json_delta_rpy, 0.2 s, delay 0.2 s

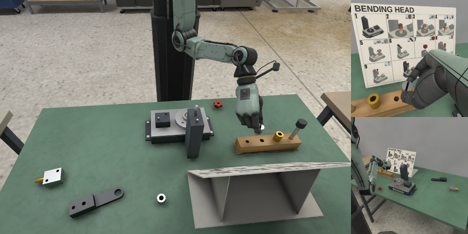R 577 212 119, 30 42 -86, 81 -58 0, 10, tips 20 36 148, 21 77 150, 9 54 76, -14 52 67. Base. Camera 993 -177 677, -67 12 -73, 15 99 2

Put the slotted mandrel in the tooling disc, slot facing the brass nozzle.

{"arm": {"position": {"x": -16.3, "y": -31.2, "z": 9.8}, "rotation": {"roll": -0.4, "pitch": -0.1, "yaw": -8.3}, "grip": 0.00}}
